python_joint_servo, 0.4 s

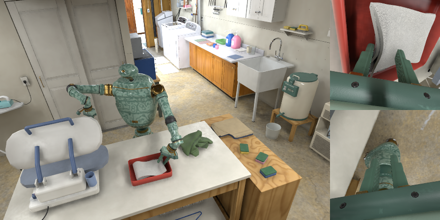R joints 126 59 -111 121 -108 106 -134, 399 -265 225, -1 0 -100, -35 -94 1, 20. L joints 57 26 1 48 92 -119 50, 616 363 69, 23 -54 -81, 29 -75 59, 38. Torso joints 341. Base. Camera 1679 706 1162, -83 -22 -51, -21 97 -8
right.servo_j([2.204, 1.033, -1.934, 2.113, -1.882, 1.843, -2.343])
right.gripper.move(0.020)
left.servo_j([1.001, 0.454, 0.021, 0.844, 1.612, -2.083, 0.871])
left.gripper.move(0.038)
torso.move(0.341)
base.move(0.000, 0.000, 0.000)

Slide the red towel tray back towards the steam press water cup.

left.servo_j([0.998, 0.516, 0.022, 0.935, 1.715, -2.218, 1.023])
